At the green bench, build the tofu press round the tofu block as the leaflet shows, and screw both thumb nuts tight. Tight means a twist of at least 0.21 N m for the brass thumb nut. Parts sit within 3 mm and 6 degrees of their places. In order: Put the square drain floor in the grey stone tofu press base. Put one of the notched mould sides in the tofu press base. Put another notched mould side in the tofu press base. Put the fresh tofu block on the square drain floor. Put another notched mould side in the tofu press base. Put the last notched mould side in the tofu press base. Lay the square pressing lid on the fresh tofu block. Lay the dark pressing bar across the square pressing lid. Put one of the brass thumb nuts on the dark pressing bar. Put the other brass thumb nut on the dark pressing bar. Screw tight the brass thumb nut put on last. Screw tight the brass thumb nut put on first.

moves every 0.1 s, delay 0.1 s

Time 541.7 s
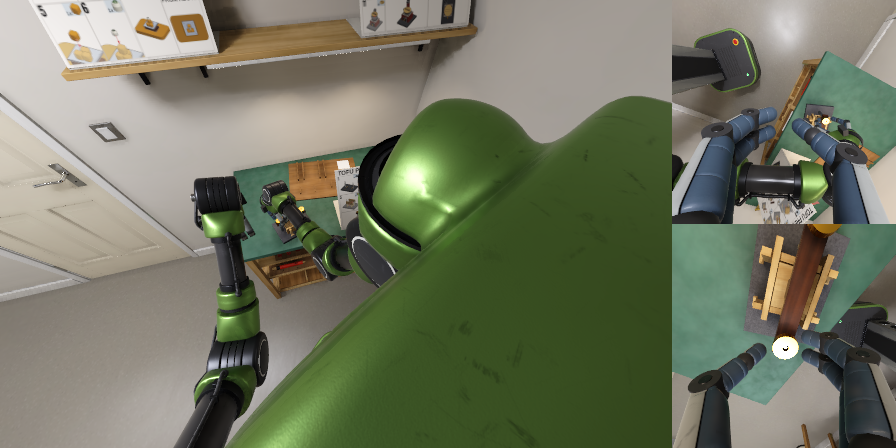C558 R434710390506600496587493451038t500472646i512527647m488527647e500645316 L433640335501600499442501582016t500517646i512484646m488484647e453634251 E446557

R500499498500451500500
R500499498500448501500
R500498498500446501500
R500499497500445501500
R500498498500444501500
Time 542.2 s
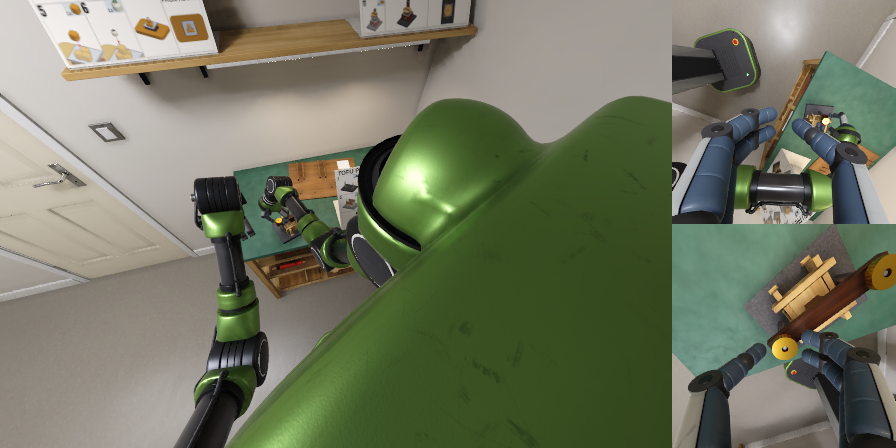C558 R434710390507600501598493517038t500472646i512527647m488527647e497641323 L433640335501600499442501582016t500517646i512484646m488484647e453634251 E446557

R500498498500444501500
R501498498499444500500
R501498497499444500500
R501498497499444500500
R501498497500444500500
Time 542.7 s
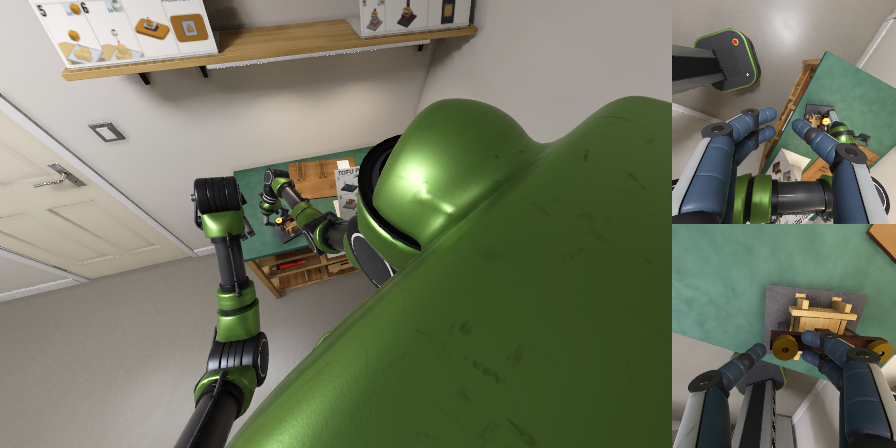C558 R435711389504600506558493581038t500472646i512527647m488527647e491633332 L433640335501600499442501582016t500517646i512484646m488484647e453634251 E446557

R501498497500444500500
R501498497500444500500
R502498497499444500500
R502498498499444500500
R502498498499444500500
